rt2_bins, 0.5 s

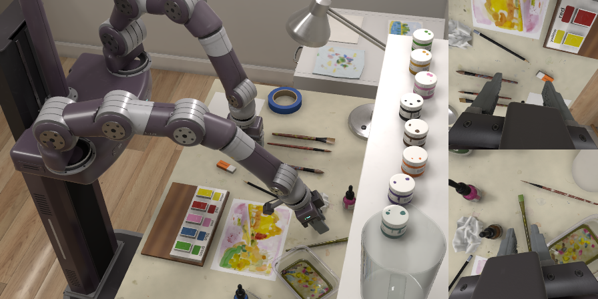R 677 -65 93, 41 20 -89, 45 -89 1, 27. L 432 88 159, -1 6 -100, -100 -4 1, 70. Base. Camera 852 -1153 1484, -26 66 -71, 95 30 -7

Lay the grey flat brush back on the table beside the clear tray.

0 114 124 167 128 128 128 183 128 128 128 128 128 128 65 128 128 128
